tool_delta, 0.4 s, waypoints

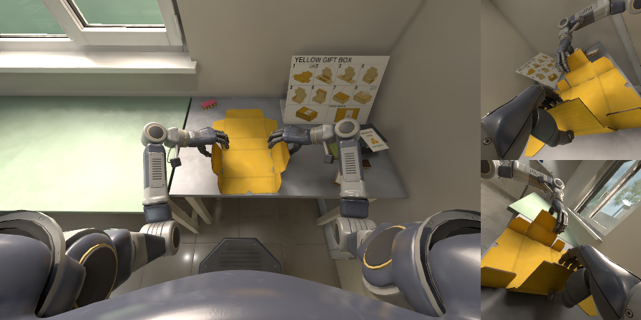R 154 548 390, -35 93 11, -88 -37 29, 59, tips 16 11 124, 21 85 126, 4 85 125, -12 85 122, -27 88 109. L -89 548 385, 34 93 14, -86 37 -34, 59, tips 16 -11 125, 21 -85 126, 4 -85 125, -13 -85 122, -28 -88 109. Base. Head 0 58. Camera 645, 0 85 53, 100 0 0

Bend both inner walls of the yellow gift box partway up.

R500500502500500500499t501501500i500500500m500500500r500500500l500500500 L500501502500500500499t501499500i500500500m500501500r500500500 B500500500
